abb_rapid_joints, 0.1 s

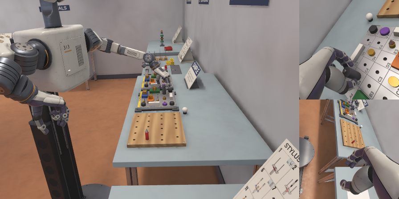R joints 62 113 -65 125 133 -67 -71, 295 -382 255, 0 1 -100, 26 97 0, 39, tips 15 20 124, 24 74 126, 6 74 125, -10 40 66, -22 39 59. L joints -52 68 35 102 87 -38 -22, 399 531 59, 3 -1 -100, -98 22 -3, 33, tips 15 -23 124, 24 -70 125, 6 -71 125, -10 -41 66, -21 -39 60. Torso joints 792. Base. Camera 792 -872 589, -31 87 -39, 95 31 -5
T_ROB_R: MoveAbsJ [61.8,113.4,-65.2,125.4,133.3,-67.1,-70.8], vmax, fine, tool0;
T_ROB_R: g_MoveTo 39.5;
T_ROB_R: Set_thumb [15.2,19.6,124.2];
T_ROB_R: Set_index [24.0,74.1,125.6];
T_ROB_R: Set_middle [6.5,73.9,125.0];
T_ROB_R: Set_ring [-10.0,40.2,66.1];
T_ROB_R: Set_little [-21.6,39.5,59.4];
T_ROB_L: MoveAbsJ [-52.1,68.2,35.3,101.7,87.3,-37.9,-22.3], vmax, fine, tool0;
T_ROB_L: g_MoveTo 32.6;
T_ROB_L: Set_thumb [14.9,-22.8,124.1];
T_ROB_L: Set_index [23.8,-70.2,124.9];
T_ROB_L: Set_middle [5.8,-70.7,124.7];
T_ROB_L: Set_ring [-10.1,-40.5,65.8];
T_ROB_L: Set_little [-21.5,-38.8,59.7];
Set_torso [792.0];
Set_base [0.0,0.0,0.0];

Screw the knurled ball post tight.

T_ROB_R: MoveAbsJ [61.7,113.3,-65.2,125.3,133.3,-67.1,-70.7], vmax, fine, tool0;
T_ROB_R: Set_thumb [15.3,19.5,124.2];
T_ROB_R: Set_index [23.3,74.1,125.7];
T_ROB_R: Set_middle [6.6,74.5,124.9];
T_ROB_R: Set_ring [-10.1,40.2,66.2];
T_ROB_R: Set_little [-21.4,39.7,59.1];
T_ROB_L: MoveAbsJ [-43.6,59.8,32.5,108.9,58.6,-44.8,10.2], vmax, fine, tool0;
T_ROB_L: Set_thumb [14.8,-22.5,124.1];
T_ROB_L: Set_index [23.9,-70.7,124.9];
T_ROB_L: Set_middle [5.8,-70.6,124.7];
T_ROB_L: Set_ring [-10.1,-40.6,65.3];
T_ROB_L: Set_little [-21.2,-38.8,59.8];
